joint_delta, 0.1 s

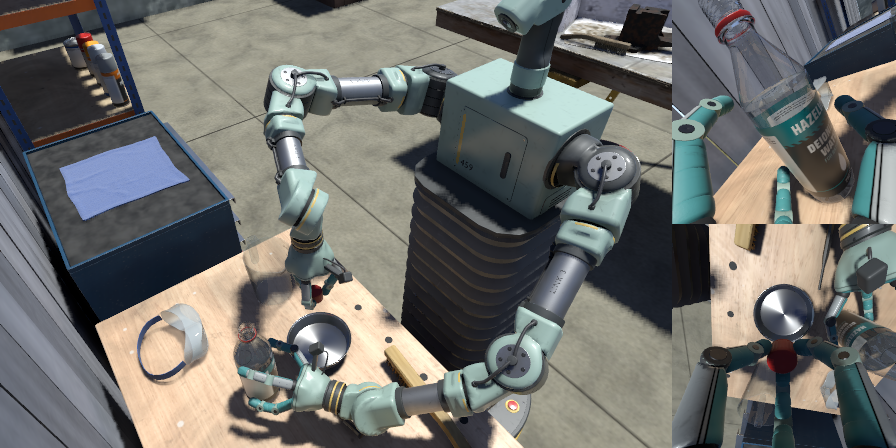R joints 105 16 -112 89 -100 87 -121, 522 -50 209, -1 0 -100, 96 -27 -1, 28, tips 0 -24 146, 19 9 145, -19 9 145. L joints 56 20 -88 55 -136 -35 -52, 685 -17 112, 57 -82 0, -82 -57 0, 123, tips 0 70 147, 60 -35 147, -60 -35 147. Torso joints 494. Camera 813 483 966, -41 -61 -68, -81 58 -3

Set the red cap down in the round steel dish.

R460498488502473463528485t500518491i486487492m513488492 L492564509581503517480501i500499500m499500500
